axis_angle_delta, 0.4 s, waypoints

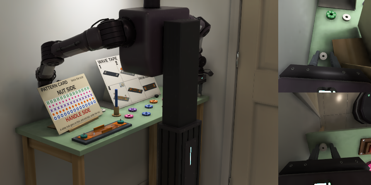R 288 -729 16, 0 0 -100, -5 100 0, 35. L 598 54 20, 3 -58 -81, -100 -4 0, 35. Base. Camera -1130 1413 732, 64 -72 -27, -75 -66 0

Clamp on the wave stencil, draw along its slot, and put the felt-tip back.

right position: 0.0 0.0 0.1; rotation: -0.87 -0.45 -0.23 0.2; gripper: 2.9
left position: 0.0 0.0 -0.1; rotation: -0.68 -0.73 0.00 0.4; gripper: 2.9
base: 0.0 0.0 0.0
